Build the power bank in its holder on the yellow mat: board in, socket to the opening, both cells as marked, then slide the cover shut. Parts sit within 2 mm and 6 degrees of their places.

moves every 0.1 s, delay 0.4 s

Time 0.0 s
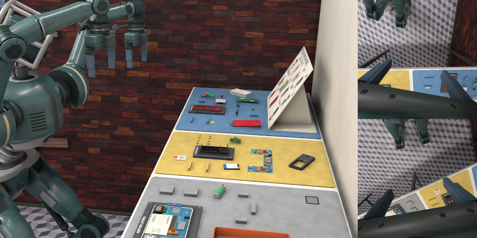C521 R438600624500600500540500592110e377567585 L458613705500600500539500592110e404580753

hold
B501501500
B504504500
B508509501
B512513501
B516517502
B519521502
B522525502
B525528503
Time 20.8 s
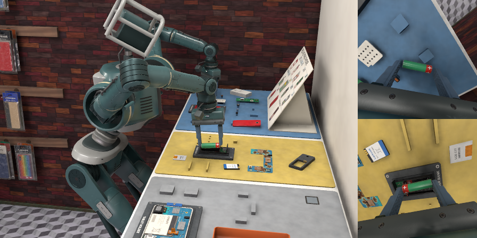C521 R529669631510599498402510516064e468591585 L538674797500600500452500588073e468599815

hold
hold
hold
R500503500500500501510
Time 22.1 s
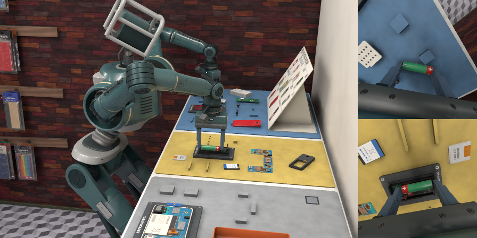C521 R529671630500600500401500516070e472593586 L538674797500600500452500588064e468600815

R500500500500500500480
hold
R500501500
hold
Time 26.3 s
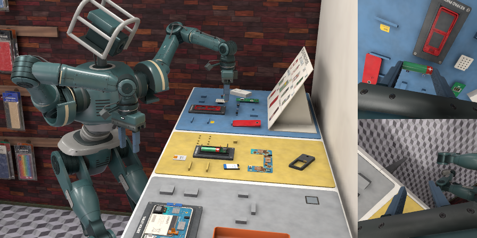C521 R458658597500600500424500565050e384590591 L552658735500600500504500600064e498597786

hold
hold
hold
L498497491500504500500
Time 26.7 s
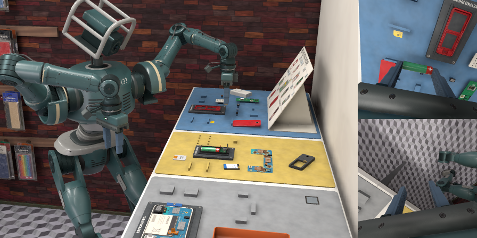C521 R448658596500600500429500570050e373590595 L551658726500600500511500599064e501597782

L495495481501510500500
L490496464501519500500
L487498451501526499500
L486499442501530499500
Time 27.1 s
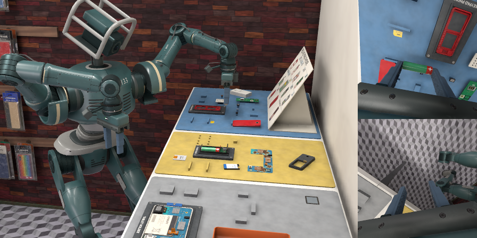C521 R448658596500600500429500570050e374590595 L552658726500600500511500599064e501597782

L485499440501531499500e546508465
L486500443501529499500e539502460
L487499448501527499500e526489458
L488499447500527499500e515475452
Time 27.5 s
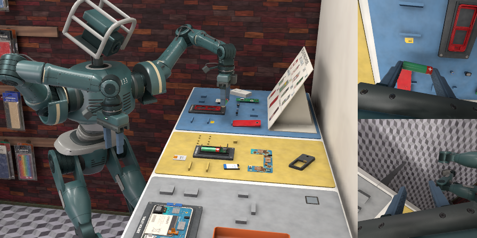C521 R448658596500600500429500570050e374590595 L548657713501600501535498594064e511598777

L487498442500529498500e509469445
L486499438500531498500e506472440
L485500437500532498500
L485499437500532498500e507492441
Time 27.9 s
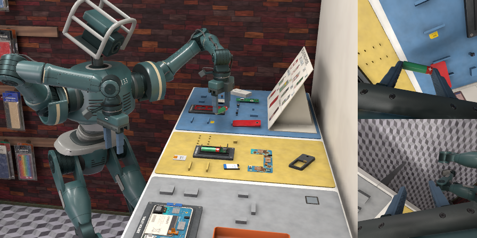C521 R448658596500600500429500570050e374590595 L542657689503600504571495570064e527598761

L486499437500532498500e514508444
L488503443500529498500e516517450
L490508454499524498500e511517459
L493515468499516499500e506512471
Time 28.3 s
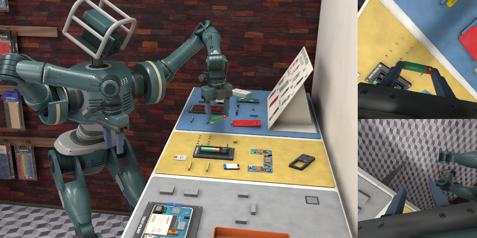C521 R448658596500600500429500570050e374590595 L536657664507600503594493533064e530587737

L497523482499509499500
L499520492
L500510497500502500500
L500502499500501500500
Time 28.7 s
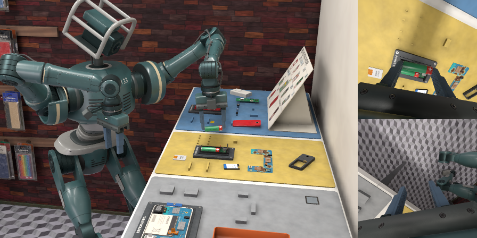C521 R448658596500600500429500570050e374590595 L531658641509600500599491492064e535592716

L500500500
hold
L498501499
L496503498500499500500
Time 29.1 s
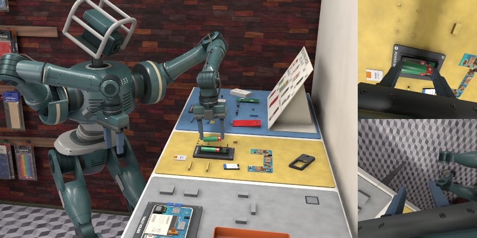C521 R448658596500600500429500570050e374590595 L530665636510600498598490484064e536594710

L496505498
L499506499
L500506500
L499506500
L498505500501500502500
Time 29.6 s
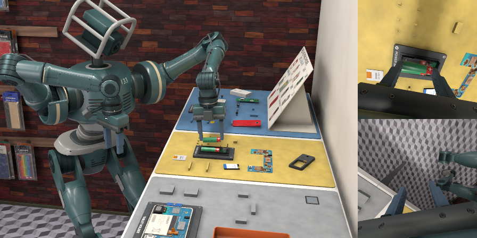C521 R448658596500600500429500570050e374590595 L529666635510599498598490484064e536594709

L499505500501500504500
L501506500501500506500
L501507500501500507500
L501504500501500505500
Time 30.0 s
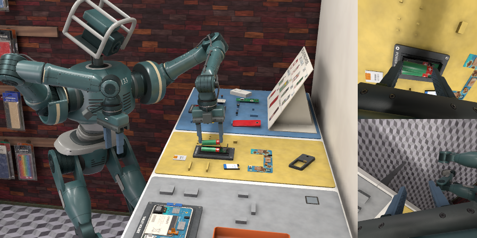C521 R448658596500600500429500570050e374590595 L529669635510600498598490484064e536595709

L501503500
hold
hold
L501503500500500501510
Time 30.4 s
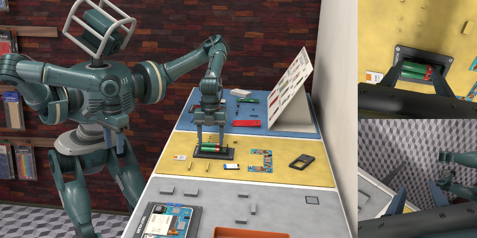C521 R448658596500600500429500570050e374590595 L528671635502600500599498484064e538597708

L501503500500500501506
hold
hold
L500498500
L500493499
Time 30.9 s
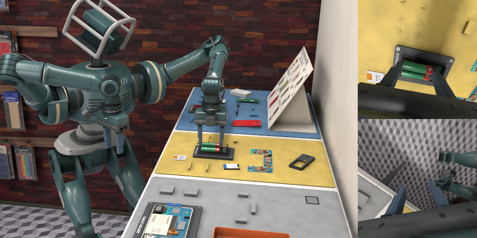C521 R448658596500600500429500570050e374590595 L529671635500600500599500484067e538598708

L500488499
L499491499
L499496500500500500480
L500500500
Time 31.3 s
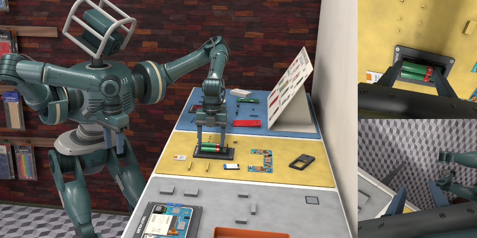C521 R448658596500600500429500570050e374590595 L529671635500600500599500484070e538598708

L500502500
L500506500
L500510500
L500513500
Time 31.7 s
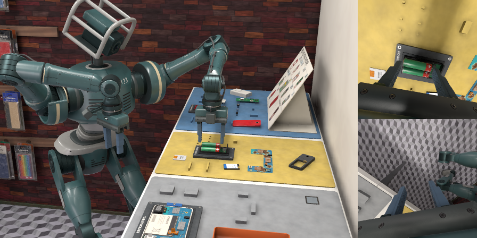C521 R448658596500600500429500570050e374590595 L529668635500600500599500484064e538597708

L500516500
L500514501501500500500
hold
hold
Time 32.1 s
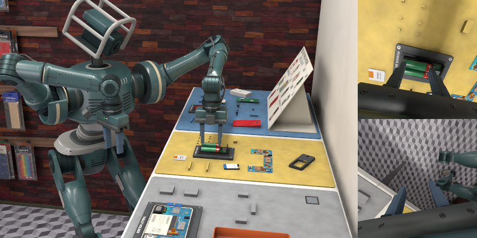C521 R448658596500600500429500570050e374589595 L529669635500600500599500484050e538597708

L501500501
L502492504
L509487514
L515487524
L512493519e500496520
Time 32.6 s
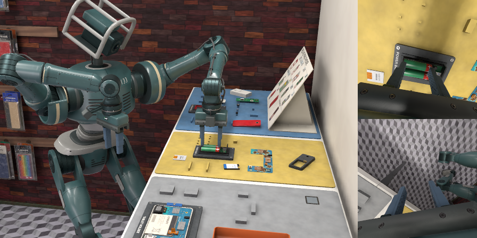C521 R448658596500600500429500570050e374590595 L528671634500600500599500484049e538598708

Le493488506
L500499500e488482497
Le486480495
L507497510500500500530e490485507
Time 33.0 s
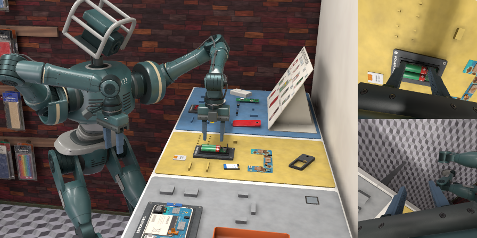C521 R448658596500600500429500570050e374590595 L532667640500600500599500484050e539597714

L520491530e499497531
L531486547e506508551
L535484554e506516558
L534485554500497500500e503520556
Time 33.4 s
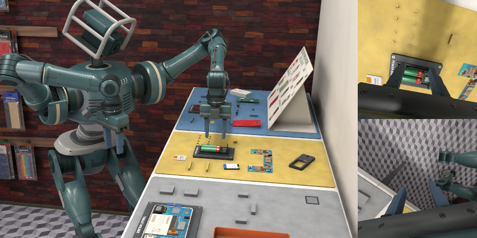C521 R448658596500600500429500570050e374590595 L533666642500600500599500484050e535591715

L530487555501490500500
L525490555501480500500
L517494554501469500500
L511498550501462500500
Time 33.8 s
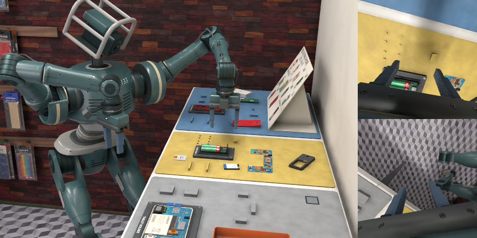C521 R448658596500600500429500570050e374590595 L544661658500600500599500484080e535593733

L507500543501461500500e492526535
L505501539501463500500e484507529
L506500542501461500500e474490529
L507500548501456500500e466481529
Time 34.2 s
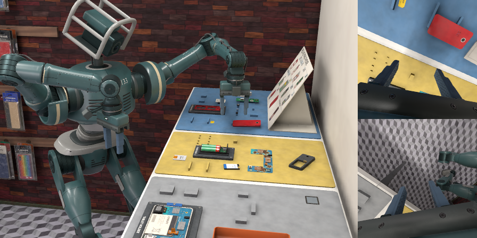C521 R448658596500600500429500570050e374590595 L555656681500600499599500511080e535604754

L507500551501452500500e462480527
L507500552501452501500e463485524
L507500552501452501500
L508501552500452500500
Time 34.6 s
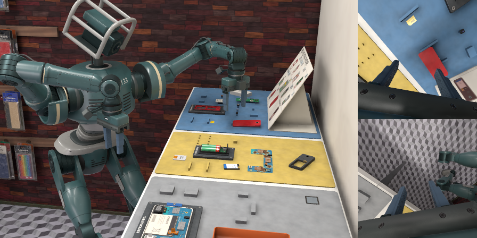C521 R448658596500600500429500570050e374590595 L557656699500600499578500562080e528609768

L507501551500453500500
L507500551501453500500
L507500552501452501500e477493508
L508500551501453500500e482501510
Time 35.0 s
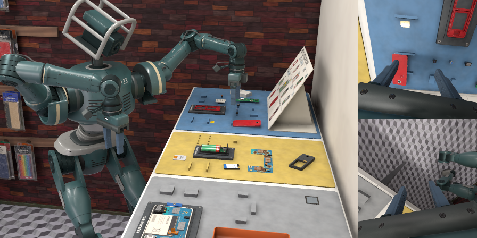C521 R448658596500600500429500570050e374590595 L560656721500600500520500598080e512602778

L508500551500453500500e486509512
L507500551500453500500e488507509
L507501551501452501500
L507501551501452500500
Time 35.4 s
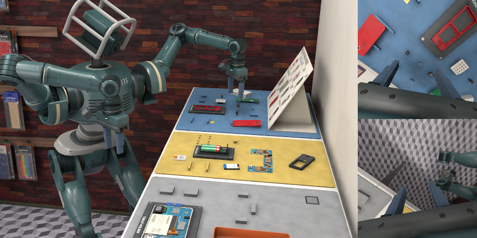C521 R448658596500600500429500570050e374590595 L563656742500600500452500588080e500597783

L507500551501453500500
L507500551501453500500
L508501551501453500500
L508502551500453500500
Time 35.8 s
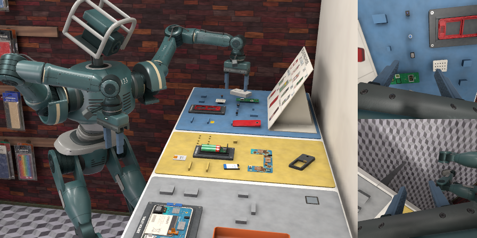C521 R448658596500600500429500570050e374590595 L566656764500600499407500537080e495599786

L507507550500459500500
L507515548501467500500
L507522540501478500500
L506524531501489500500
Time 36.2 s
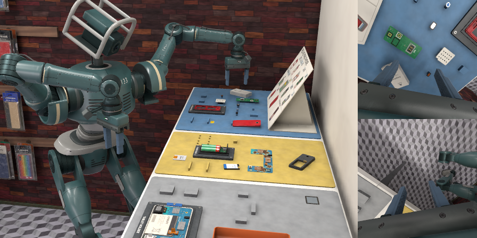C521 R448658596500600500429500570050e374590595 L569656786500600500405500469080e494597785

L503518518
L501508507
L500501501500500500500
hold
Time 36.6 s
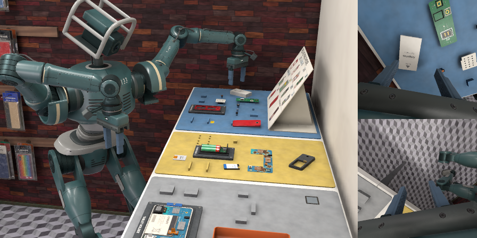C521 R448658596500600500429500570050e374590595 L571661806500600500432500427080e500602785

hold
L501511499500499500486
L501520500
L501522500500499500500
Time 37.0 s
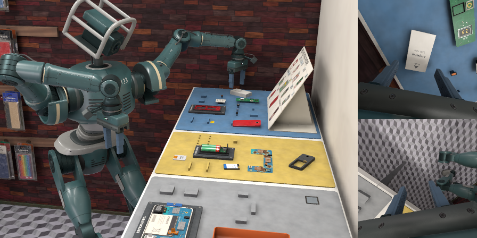C521 R448658596500600500429500570050e374590595 L572666811500600500434500425080e502605786

L501517500
L500509500
L500503500
hold
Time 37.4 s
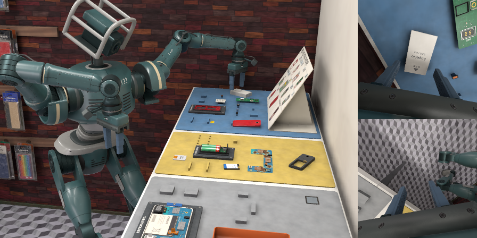C521 R448658596500600500429500570050e374590595 L572670811500600500435500424070e502606787

L500500500500500500496
hold
L500500500500500500482
hold
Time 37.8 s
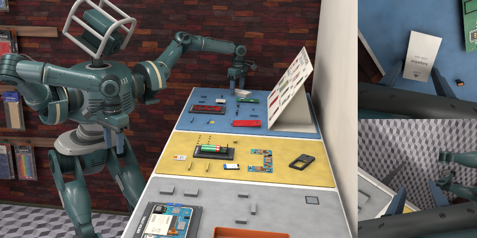C521 R448658596500600500429500570050e374590595 L572675811500600500435500424066e503608787

hold
hold
L500500500500500500493
hold
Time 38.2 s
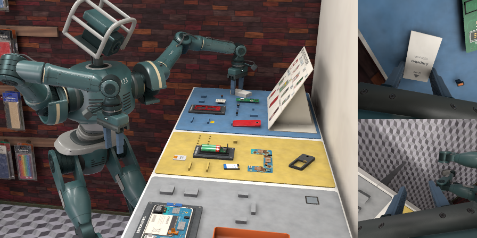C521 R448658596500600500429500570050e374590595 L572675811500600500435500424053e503608787

hold
L500495500
L500489498
L499478492
L496468482500501500500
L492463467500506500500
L488465455499512500500
L484477444499520501500e479477494
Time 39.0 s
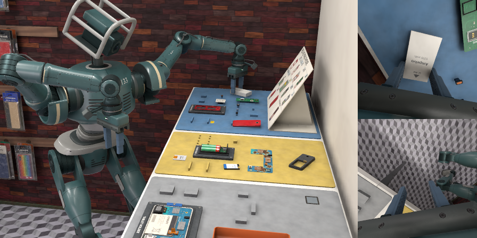C521 R448658596500600500429500570050e374590595 L572673810500600500435500424053e502607787

L481490437499526501500e480485497
L479498433499528501500e484505508
L479499433498529501500e492526518
L480499433498530501500e502528515
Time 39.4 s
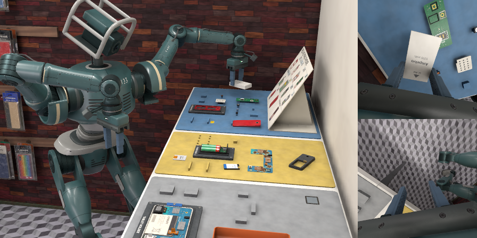C521 R448658596500600500429500570050e374590595 L570659798500600500429500430053e496598785

L480500433499530501500e509516506
L479500433499530501500e515506499
L479500433499529501500e522503494
L479500433499529502500e529504491
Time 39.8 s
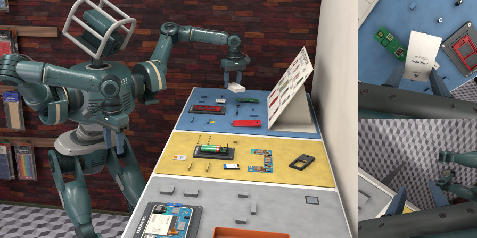C521 R448658596500600500429500570050e374590595 L561656771499600500408499462053e489599787

L479500433499530502500e536503485
L479500433499530501500e541502480
L479500434499529501500e547506474
L480500439499527501500
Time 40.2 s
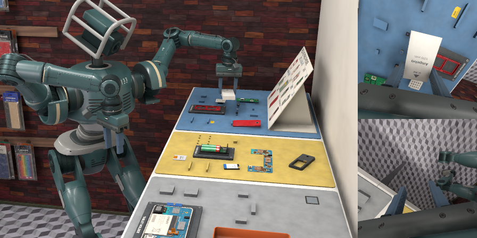C521 R448658596500600500429500570050e374590595 L553656743498600501400498503053e495603788

L483501444499524501500
L485500450500521501500e546517464
L487500457500518502500e531501466
L489500462499517501500e516484468
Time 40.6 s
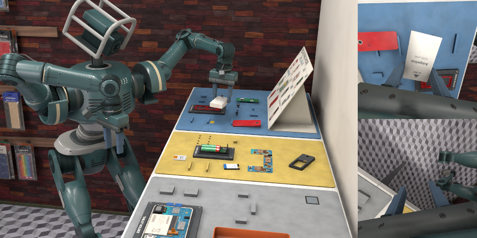C521 R448658596500600500429500570050e374590595 L544656715496600503410496544053e511604780

L489500463499517501500
L488499456500519501500
L485499446500523501500
L483499438500527500500
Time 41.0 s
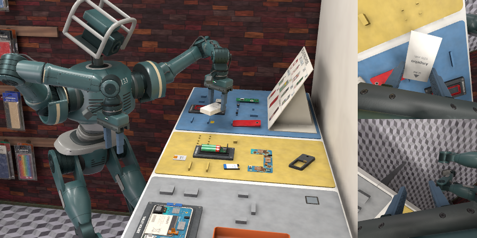C521 R449658596500600500429500570050e374590595 L538656695496600505429494570053e529608766

L482499435499528500500
L481499433500529501500e506493431
L481499433500529501500e512512431
L484506439500526501500e510519438
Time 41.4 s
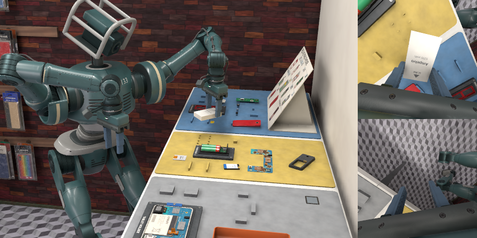C521 R448658596500600500429500570050e374590595 L533656676497600508452492587053e532594747

L487514450499522500500e506521448
L491522465499515500500e503518463
L496529480499508500500e503515477
L499525491499503500500
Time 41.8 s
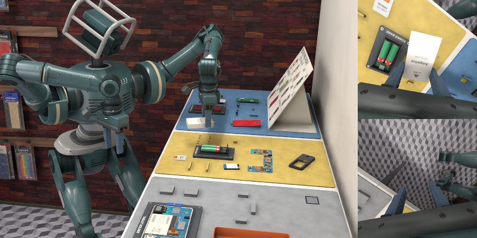C521 R448658596500600500429500570050e374590595 L524656649500600510492490599053e534589718

hold
L501502499
hold
hold
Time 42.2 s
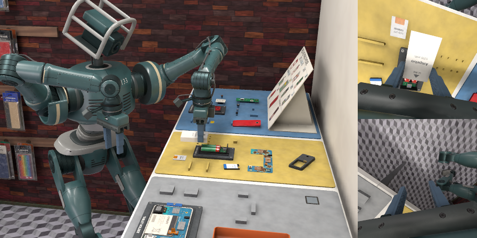C521 R448658596500600500429500570050e374590595 L520665633501600509515490598053e536597701

L500500500
L500501500
L500506501500501500500
L500510502
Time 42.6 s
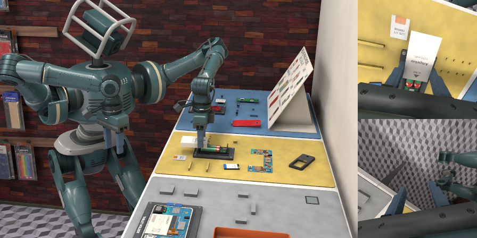C521 R448658596500600500429500570050e374590595 L520668633501600509516491598053e536598700

L500509503
L500505503499500500500
L501503502495500501500
L501503501493500501500
L501505500494500501500
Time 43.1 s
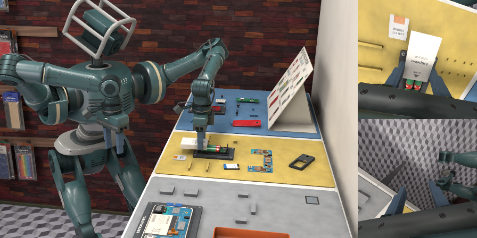C521 R448658596500600500429500570050e374590595 L520670633501600509517491598053e536598700

L500505499
hold
L500501500
hold
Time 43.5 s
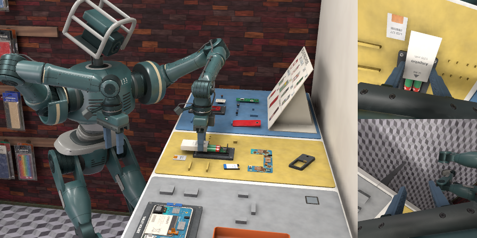C521 R448658596500600500429500570050e374590595 L520672634500600503517497599053e538599704

hold
L506501499
L512501498
L519501497
L523501496
L526501496
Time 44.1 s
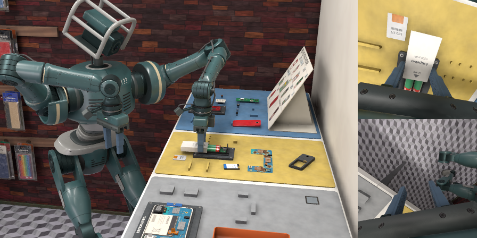C521 R448658596500600500429500570050e374590595 L520673634500600501517499599053e539600705

L526501496
L522501497
L516501497
L510501498
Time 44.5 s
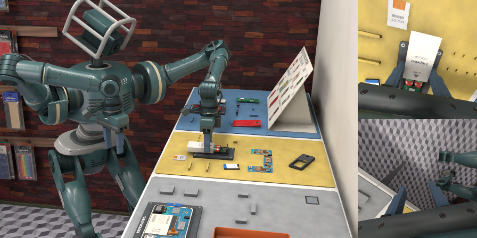C521 R448658596500600500429500570050e374590595 L527673633500600501517499599053e539601705

L506501499
hold
hold
hold
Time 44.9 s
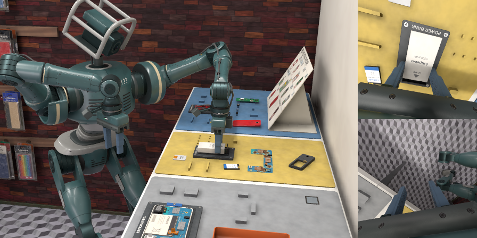C521 R448658596500600500429500570050e374590595 L536673631500600501517499599053e540603705

L501501500500500500513
L500499500
L500493500
L499484500
L499476501
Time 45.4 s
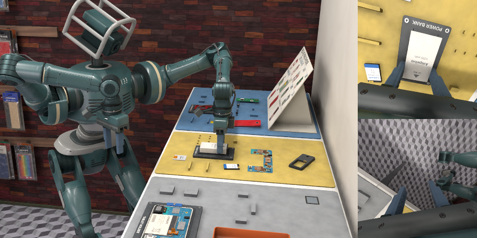C521 R448658596500600500429500570050e374590595 L537673631500600501517499599053e540603705

L498471502500500500540e497492506
L496464505500500500540e496490509
L494459509500500500535e495487511
L494462509e495487510
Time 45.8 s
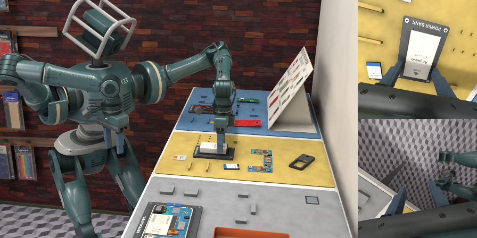C521 R448658596500600500429500570050e374590595 L537670631500600501517499599066e540602705

L495472507e496491507
L497486504
L499495502
hold
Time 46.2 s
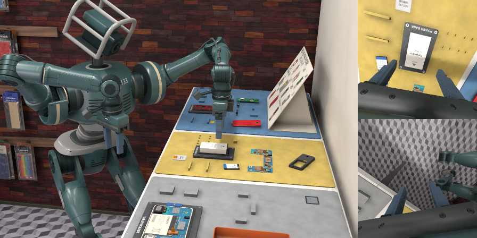C521 R448658596500600500429500570050e374590595 L536656633500600501517500599092e538598709

hold
hold
hold
hold
